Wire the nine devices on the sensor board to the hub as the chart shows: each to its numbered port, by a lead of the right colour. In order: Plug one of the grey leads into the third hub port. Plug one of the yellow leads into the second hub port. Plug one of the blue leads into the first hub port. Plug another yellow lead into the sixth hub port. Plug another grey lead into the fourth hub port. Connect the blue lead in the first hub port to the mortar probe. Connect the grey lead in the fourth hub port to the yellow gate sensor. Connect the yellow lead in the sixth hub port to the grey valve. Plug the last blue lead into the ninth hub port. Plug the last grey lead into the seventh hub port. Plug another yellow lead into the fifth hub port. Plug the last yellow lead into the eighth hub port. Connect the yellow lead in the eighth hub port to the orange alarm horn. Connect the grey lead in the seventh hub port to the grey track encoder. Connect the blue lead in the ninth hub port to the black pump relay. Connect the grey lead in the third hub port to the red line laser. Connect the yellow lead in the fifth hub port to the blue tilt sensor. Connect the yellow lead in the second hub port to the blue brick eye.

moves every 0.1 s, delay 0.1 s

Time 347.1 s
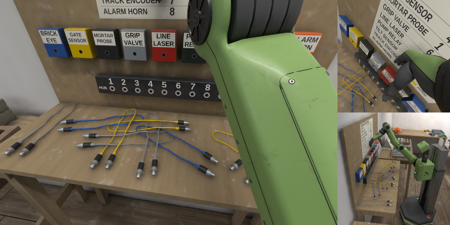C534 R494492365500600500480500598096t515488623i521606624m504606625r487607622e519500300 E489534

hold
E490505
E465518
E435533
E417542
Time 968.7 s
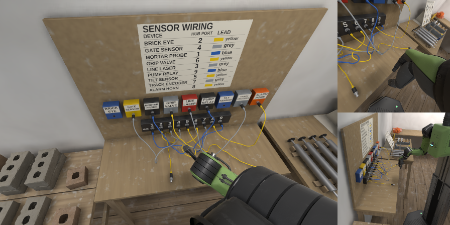C546 R535656317475597505585520549015t515526624i515569625m506543574r490540566e585620260 E466546

hold
hold
R499500500
B500500502
B500500506
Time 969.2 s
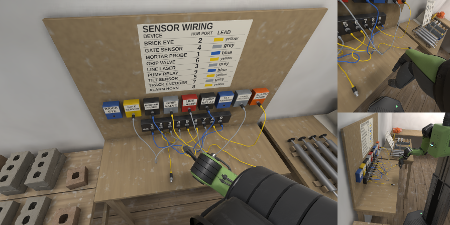C546 R535656317475597505585520549015t515526624i515569625m506543574r490540566e585620260 E466546

B500500514
B500500522
B500500529
B500500535
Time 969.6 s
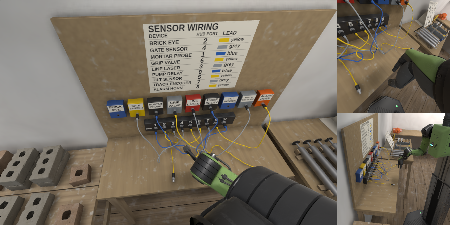C546 R535656317475597505585520549015t515526624i515569625m506543574r490540566e585620260 E466546

B500500542
R499500500 B500500549
B500500555
B500500560
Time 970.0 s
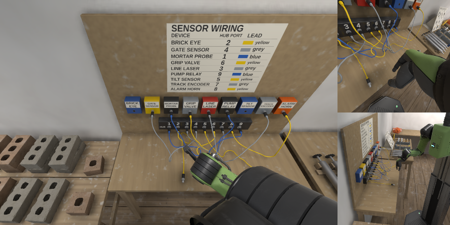C546 R534656317475597505585520549015t515526624i515569625m506543574r490540566e584620262 E466546

B500500564
B500500568
B500500573
B500500577
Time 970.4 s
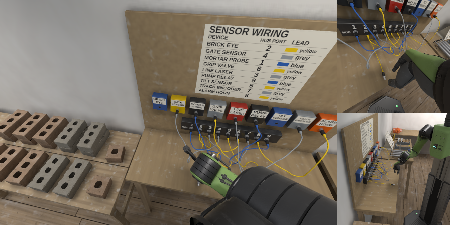C546 R535656317475597505585520549015t515526624i515569625m506543574r490540566e583620263 E466546

B500500579
R499500500 B500500581
B500500583
B500500584
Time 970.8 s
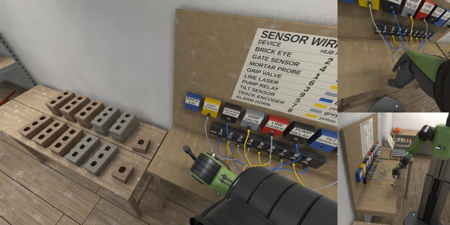C546 R534656317475597505585520549015t515526624i515569625m506543574r490540566e583620263 E466546

B500500584
B500500584
B500500583
B500500582
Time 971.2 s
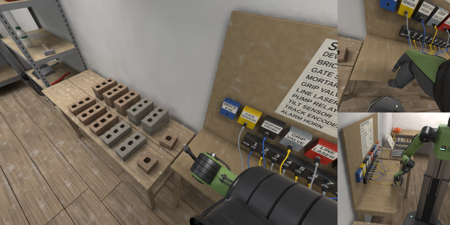C546 R534657317475597505585520549015t515526624i515569625m506543574r490540566e583620263 E466546

B500500579
B500500576
B500500572
B500500568
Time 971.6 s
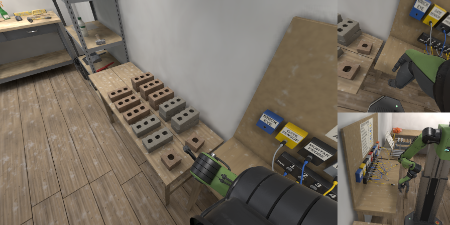C546 R534656317475597505585520549015t515526624i515569625m506543574r490540566e583620262 E466546

B500500564
B500500559
B500500553
B500500546
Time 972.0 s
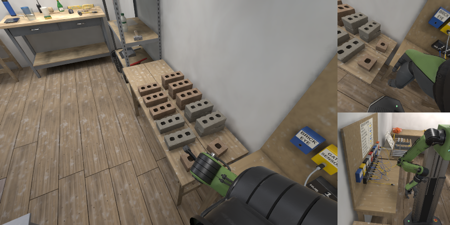C546 R534656317475597505585520549015t515526624i515569625m506543574r490540566e585620260 E466546

B500500540
B500500534
B500500527
R501500499 B500500520
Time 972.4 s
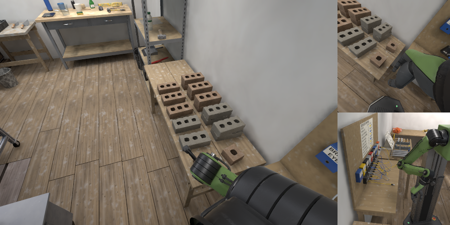C546 R534656317475597505585520549015t515526624i515569625m506543574r490540566e585620260 E466546

B500500512
hold
B496500496
B489500485
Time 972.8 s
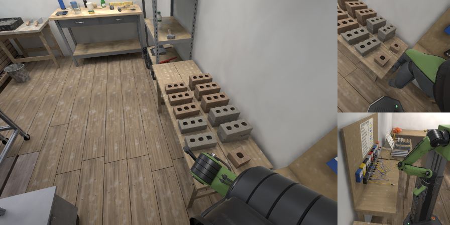C546 R535656317475597505585520549015t515526624i515569625m506543574r490540566e585620260 E466546

B481500472
R502499497 B473501461
B465502450
B458502442
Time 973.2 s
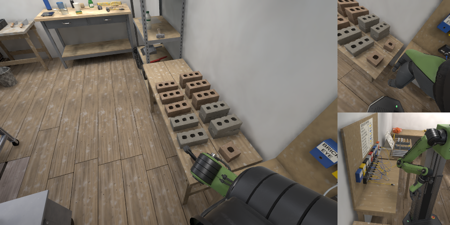C546 R535657316475597505585520549015t515526624i515569625m506543574r490540566e587620256 E466546

R501499498 B453503436
B449503430
B446504426
B444504423
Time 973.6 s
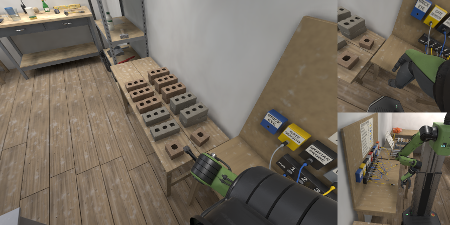C546 R535657316475597505585520549015t515526624i515569625m506543574r490540566e585620260 E466546

B444504423
B444504425
B447504428
B451503433
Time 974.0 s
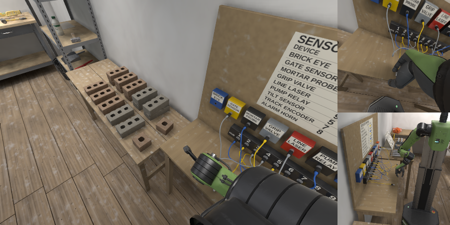C546 R535657317475597505585520549015t515526624i515569625m506543574r490540566e585620260 E466546

B455503439
B461502446
B468502456
B476501467
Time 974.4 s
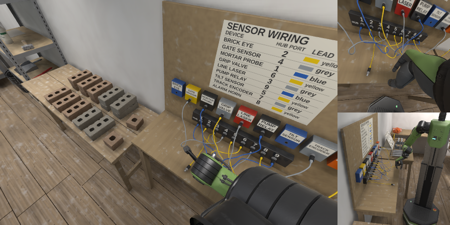C545 R535656317475597505585520549015t515526624i515569625m506543574r490540566e585620261 E466546

B484501479
B492501490
R498501503
hold
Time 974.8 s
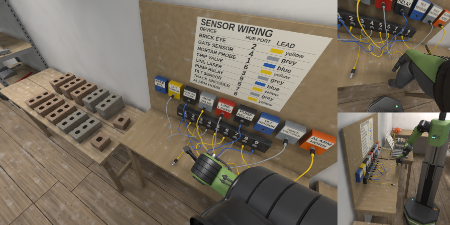C545 R535656317475597505585520549015t515526624i515569625m506543574r490540566e585620261 E466546

R499500501
hold
hold
hold
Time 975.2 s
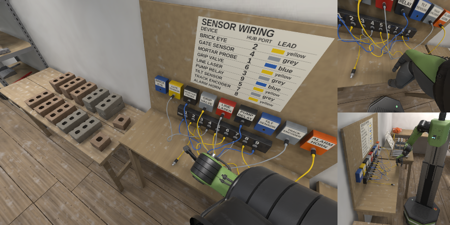C546 R535656317475597505585520549015t515526624i515569625m506543574r490540566e585620260 E466546

hold
R508504496498499497500 B500500500
R519509491496498493500
R528513487493497489500
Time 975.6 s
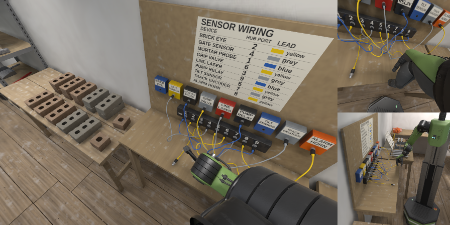C546 R536657316477597504585519549015t515526624i515569625m506543574r490540566e586619260 E466546

R534515485492496487500
R538516484491496486500
R539516483490497485500
R540515483489498485500
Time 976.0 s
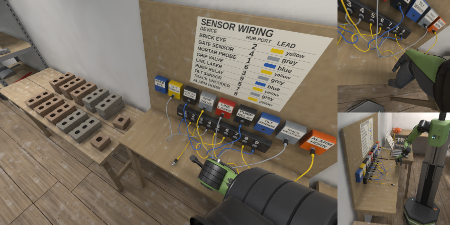C546 R551664310495600492585509552015t515526624i515569625m506543574r490540566e594612259 E466546

R540515482489498485500
R540516482488499486500
R540516483488499486500
R539516484487500487500
